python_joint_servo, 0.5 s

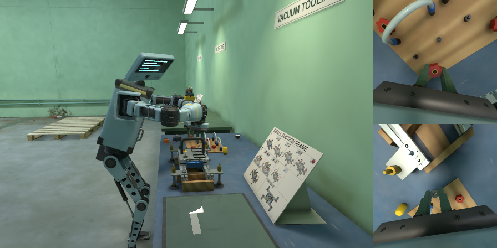R joints 103 50 -85 106 85 -90 -8, 480 -249 99, 0 0 -100, -90 44 0, 20. L joints 104 20 -94 100 -97 84 32, 449 37 59, 1 -1 -100, -75 -66 0, 28. Torso joints 457. Base. Camera 267 -1746 529, 8 98 -20, 100 -8 -1
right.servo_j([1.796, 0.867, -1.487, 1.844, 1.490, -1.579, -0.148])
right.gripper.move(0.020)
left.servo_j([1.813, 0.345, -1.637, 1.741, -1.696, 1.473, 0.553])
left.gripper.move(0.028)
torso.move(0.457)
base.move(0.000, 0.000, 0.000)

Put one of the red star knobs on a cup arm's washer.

right.servo_j([1.897, 1.103, -1.431, 1.797, 1.583, -1.695, -0.095])
right.gripper.move(0.000)
left.servo_j([1.925, 0.485, -1.551, 1.842, -1.564, 1.576, 1.173])
left.gripper.move(0.000)
torso.move(0.458)
